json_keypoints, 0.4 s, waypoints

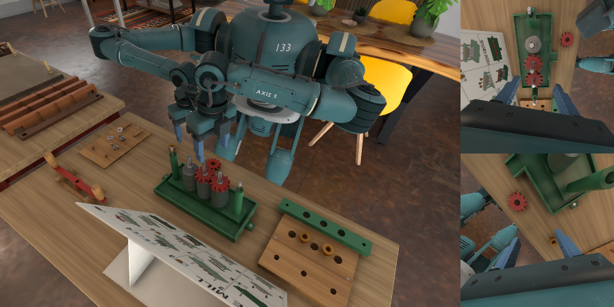R 314 -154 924, 0 0 -100, 86 -51 0, 70. L 447 -11 1033, 0 0 -100, -91 41 0, 68. Base. Camera 846 181 1475, -66 -24 -72, -38 92 5
{"right": {"points": [314.3, -153.9, 1044.3, 275.2, -131.0, 924.4, 352.8, -177.0, 924.2]}, "left": {"points": [446.6, -10.1, 1152.5, 406.7, 7.5, 1032.4, 486.8, -28.5, 1032.6]}, "base": [0.0, 0.0, 0.000]}

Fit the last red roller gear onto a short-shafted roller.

{"right": {"points": [311.8, -73.5, 976.0, 278.5, -43.0, 856.1, 344.3, -104.8, 856.0]}, "left": {"points": [403.9, 113.9, 1161.6, 364.2, 131.4, 1041.4, 444.3, 95.3, 1041.8]}, "base": [-0.1, -0.2, 0.000]}
